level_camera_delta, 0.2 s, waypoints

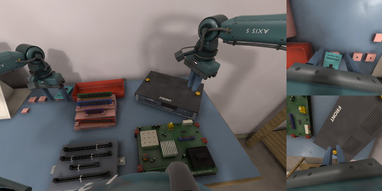R 192 326 395, -1 100 0, -41 -1 91, 14. L -387 419 427, 0 100 0, -100 0 5, 66. Base. Camera 439, 0 69 72, 100 0 0

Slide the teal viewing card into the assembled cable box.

R500500500 L500500500500500500497 B500500500
